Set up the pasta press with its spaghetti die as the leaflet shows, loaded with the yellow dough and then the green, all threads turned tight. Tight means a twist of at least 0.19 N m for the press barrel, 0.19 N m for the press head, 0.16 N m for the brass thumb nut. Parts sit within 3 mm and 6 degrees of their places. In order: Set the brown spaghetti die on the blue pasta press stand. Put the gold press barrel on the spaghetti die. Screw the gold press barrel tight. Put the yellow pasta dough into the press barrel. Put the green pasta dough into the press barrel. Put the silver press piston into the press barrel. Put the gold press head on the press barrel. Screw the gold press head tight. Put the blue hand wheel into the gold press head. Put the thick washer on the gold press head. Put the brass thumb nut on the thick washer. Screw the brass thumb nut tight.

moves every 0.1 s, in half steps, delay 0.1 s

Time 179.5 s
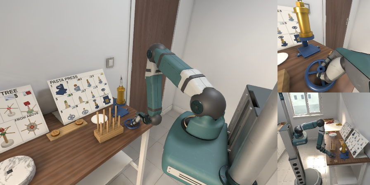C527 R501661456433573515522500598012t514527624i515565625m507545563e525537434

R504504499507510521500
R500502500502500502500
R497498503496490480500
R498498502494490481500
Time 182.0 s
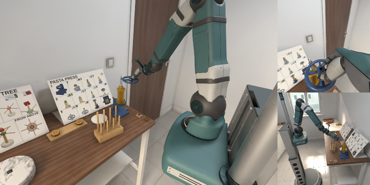C527 R494584474434573516523499597012t514527624i515565625m507545563e552482387

R449472556
R463502537500498502500
R483520516
R497518503
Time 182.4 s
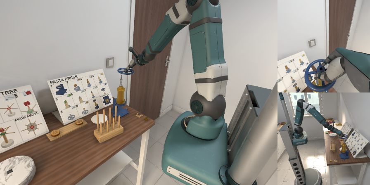C527 R484577485433573515522500598012t514527624i515565625m507545563e549484391

hold
hold
hold
hold
hold
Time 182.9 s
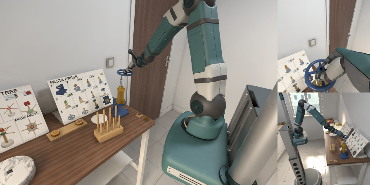C527 R484580486433573515522500598012t514527624i515565625m507545563e548485393

hold
R482502504499496496500
R467504507499492494500
R467510507499492494500
R479514505
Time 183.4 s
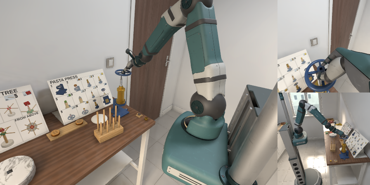C527 R480581487434574512518500598012t514527624i515565625m507545563e546486394

R490510500500498498500
hold
hold
hold
